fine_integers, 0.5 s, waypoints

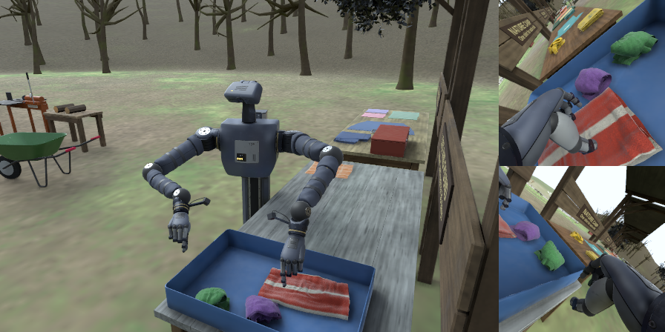R 683 -121 917, 45 14 -88, 84 27 47, 26, tips 15 18 125, 15 75 125, 6 43 74, -10 41 66, -22 39 60. L 723 267 878, 2 1 -100, -98 17 -2, 49, tips 16 -3 125, 15 -91 126, 7 -43 74, -10 -40 66, -22 -39 60. Base. Camera 1658 340 1616, -92 -20 -34, -20 98 -2
68336,-12078,91746,16471,22643,5613,2616,1490,1812,12455,1492,7522,12523,641,4334,7430,-1010,4055,6587,-2165,3931,5988,72287,26656,87838,-20004,23861,-87,4909,1557,-285,12466,1515,-9054,12583,651,-4333,7438,-1020,-4034,6637,-2163,-3896,5995,0,0,0

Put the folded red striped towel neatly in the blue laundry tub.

68328,-12096,91755,16470,22642,5610,2597,1505,1745,12459,1484,7532,12508,641,4337,7444,-1011,4057,6572,-2141,3923,5923,71331,23526,85767,-20111,24097,-55,4974,1546,-221,12461,1520,-9091,12580,651,-4338,7473,-1023,-4037,6654,-2130,-3901,6021,0,0,1
